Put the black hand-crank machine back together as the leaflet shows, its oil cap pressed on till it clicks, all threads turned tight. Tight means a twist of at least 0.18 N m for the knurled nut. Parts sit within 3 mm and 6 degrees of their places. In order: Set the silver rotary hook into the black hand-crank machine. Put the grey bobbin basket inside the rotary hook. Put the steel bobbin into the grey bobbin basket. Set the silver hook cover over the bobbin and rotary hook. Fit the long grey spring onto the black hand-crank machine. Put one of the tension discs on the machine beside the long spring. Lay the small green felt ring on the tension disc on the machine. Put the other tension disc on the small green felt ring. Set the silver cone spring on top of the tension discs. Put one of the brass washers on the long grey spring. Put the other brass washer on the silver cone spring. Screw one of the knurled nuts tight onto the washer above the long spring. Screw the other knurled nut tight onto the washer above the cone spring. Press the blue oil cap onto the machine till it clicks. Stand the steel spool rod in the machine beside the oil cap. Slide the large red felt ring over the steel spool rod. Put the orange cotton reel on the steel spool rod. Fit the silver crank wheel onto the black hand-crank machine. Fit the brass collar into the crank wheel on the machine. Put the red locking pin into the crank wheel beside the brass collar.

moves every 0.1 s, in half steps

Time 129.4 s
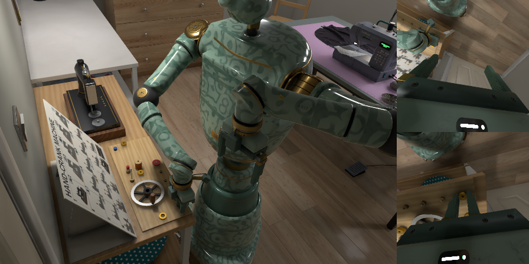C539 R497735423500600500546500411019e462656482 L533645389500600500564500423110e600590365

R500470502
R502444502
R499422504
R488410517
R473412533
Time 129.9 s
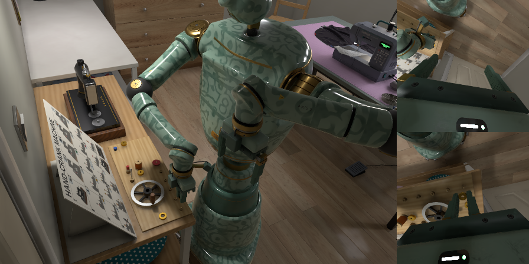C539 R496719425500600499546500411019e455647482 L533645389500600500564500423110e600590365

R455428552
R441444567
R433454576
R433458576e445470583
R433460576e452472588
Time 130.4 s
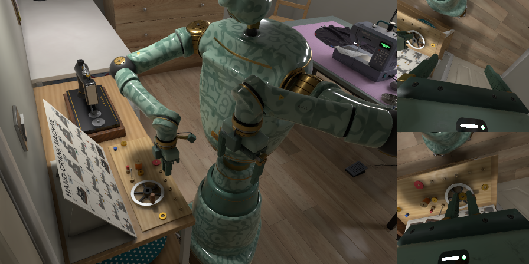C539 R482704441500600499546499411019e439636499 L533645389500600500564500423110e601590365

R433458578e460468591
R433458578
R433460576
R433458576500500502500
R433458578
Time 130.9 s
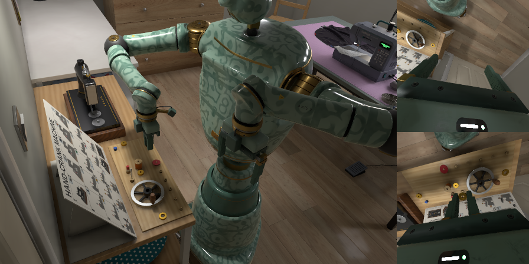C539 R466694459500600500546499411019e431627525 L533645389500600500564500423110e601590365

R433458578
R433458576
R431458578
R433458578
R433458578
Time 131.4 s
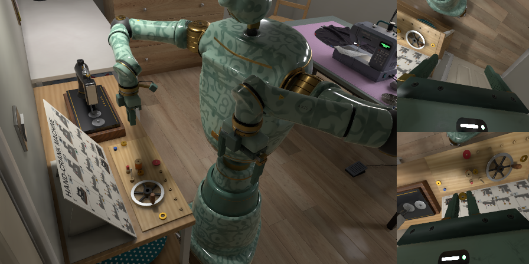C539 R447681481500600499546499411019e433620552 L533645389500600500564500423110e601590365

R433456576
R433458576
R431458578502502502500
R431458578
R433458578
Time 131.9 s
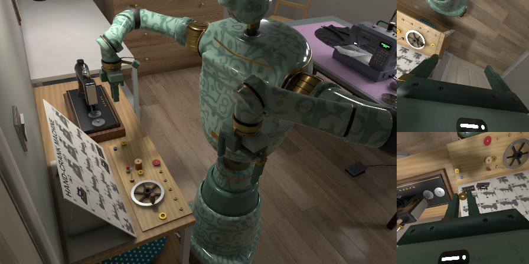C539 R429670501500600499545499411019e441616573 L533645389500600500564500423110e601590365

R433460578
R435464580
R435470582
R435476582
R434480584
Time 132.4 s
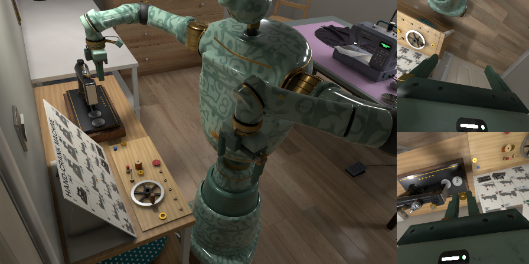C539 R411661522500600499545499411019e449615583 L533645390500600500564500423110e601590365

R434486586
R434490586502500502500
R436496586
R436498588
R438500585
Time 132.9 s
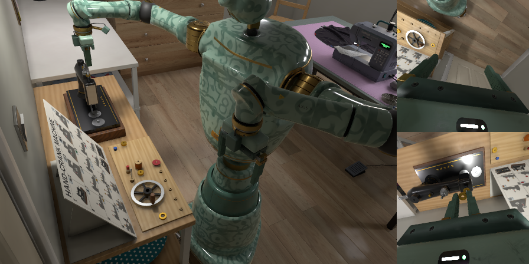C539 R394659545501600499545499411019e452615586 L533645389500600500564500423110e601590365

R451512568
R463524548
R480526526
R493520509
R500514500
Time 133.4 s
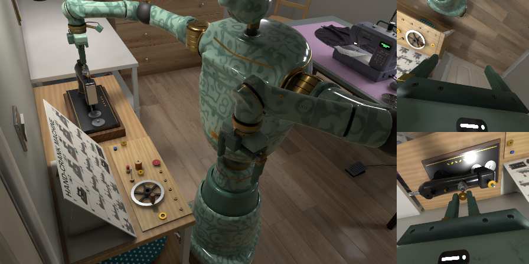C539 R386664556500600500545500411019e452615586 L533645389500600500564500423110e600590365

R500508500
hold
hold
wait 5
R502502500
R502506498
